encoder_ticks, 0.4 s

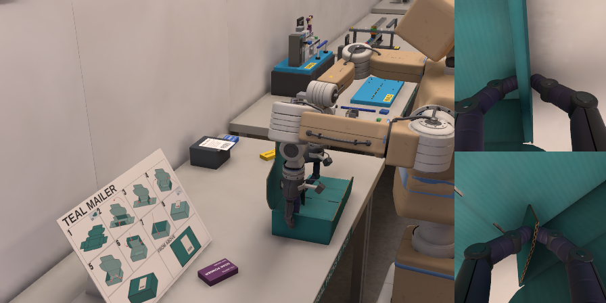R joints 94 11 -107 94 -66 -7 117, 413 -96 860, 15 10 -98, 56 81 17, 0, tips 0 -5 145, 0 8 146. L joints 95 6 -110 91 -70 3 88, 377 105 853, 0 0 -100, -5 100 0, 8, tips 0 7 145, 0 -18 145. Torso joints 501. Base. Camera -67 1374 1662, 41 -82 -40, -90 -44 -3
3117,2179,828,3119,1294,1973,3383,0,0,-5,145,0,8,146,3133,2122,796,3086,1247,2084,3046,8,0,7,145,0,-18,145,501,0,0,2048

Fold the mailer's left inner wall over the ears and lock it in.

3113,2178,826,3113,1300,1974,3375,0,0,17,131,0,-27,123,3270,2111,750,3172,1303,2191,2888,0,0,-1,141,0,-5,141,501,0,0,2048
